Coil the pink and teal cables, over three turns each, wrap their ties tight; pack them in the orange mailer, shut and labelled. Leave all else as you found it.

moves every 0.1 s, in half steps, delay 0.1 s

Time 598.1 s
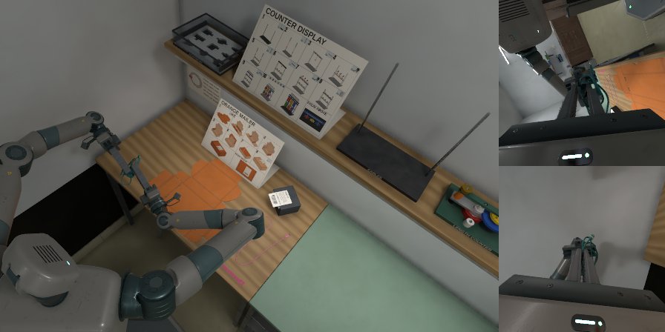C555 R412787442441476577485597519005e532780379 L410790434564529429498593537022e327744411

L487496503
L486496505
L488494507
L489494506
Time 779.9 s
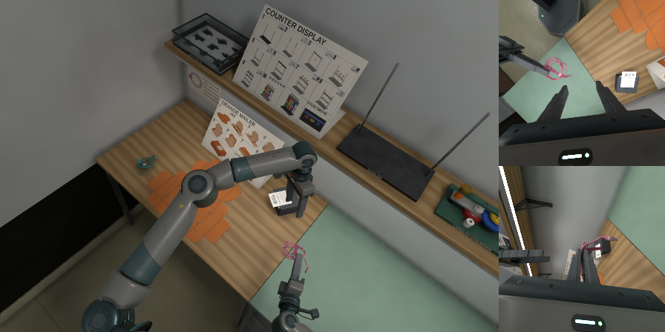C555 R578789354530521593494598480006e622779238 L571766390509598481465521591070e485717377

R496496495534500489500 L511506471484532492500
L511514469481534492500
L510522467480534490500
L507530467480534490500
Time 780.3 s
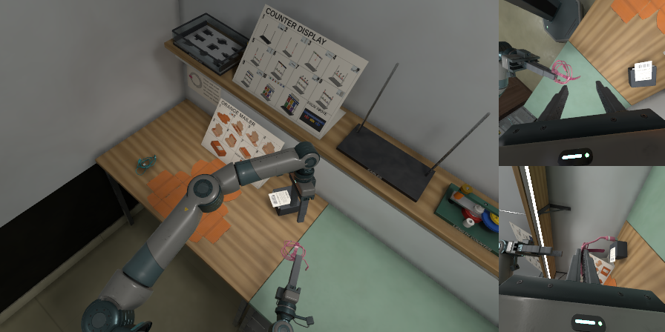C555 R578789353531500595500600500006e619792232 L574767385508595470484531594070e490720375

L506538465479534489500
R497496500 L504534469483528491500
hold
hold
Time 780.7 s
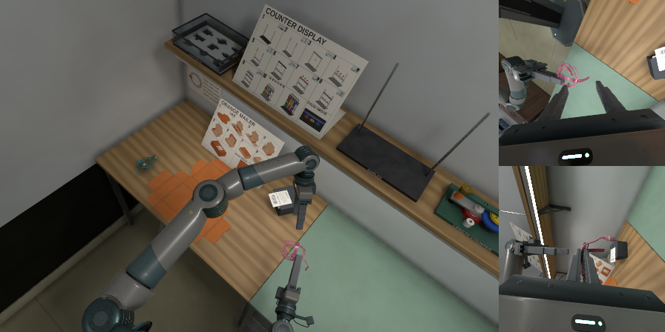C555 R578789354531500595500600500006e619792232 L576773380507590458504542591070e494727374

L495498496500502500500
hold
hold
hold
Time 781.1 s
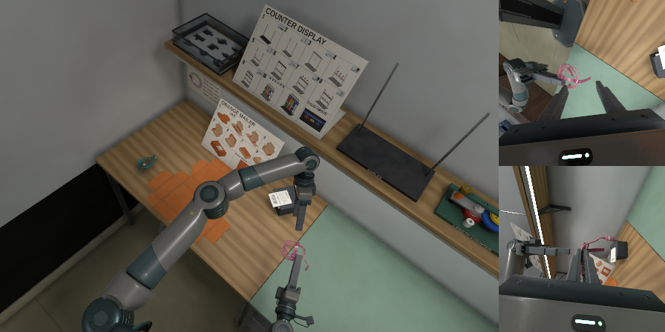C555 R578788353531500595500600500006e619792232 L575774380506590457506543590070e494728374

hold
hold
R496498501 L493498498
hold
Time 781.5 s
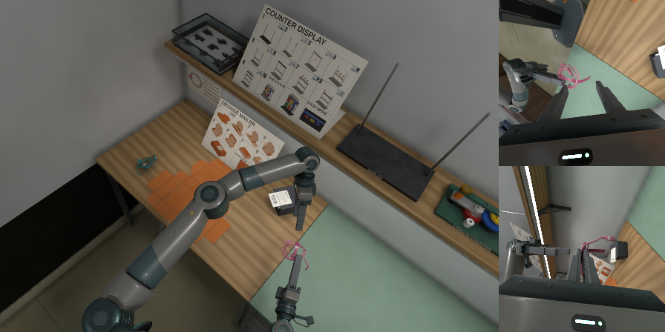C555 R578788354531500595500600500006e619792232 L576774380506590457506542590070e495728374

hold
hold
hold
hold
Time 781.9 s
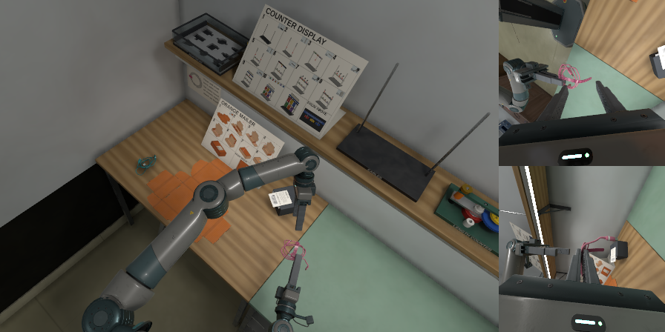C555 R578789354531500595500600500006e619792232 L575774380506590457506542590070e494728374

hold
hold
B500502500
B500503500
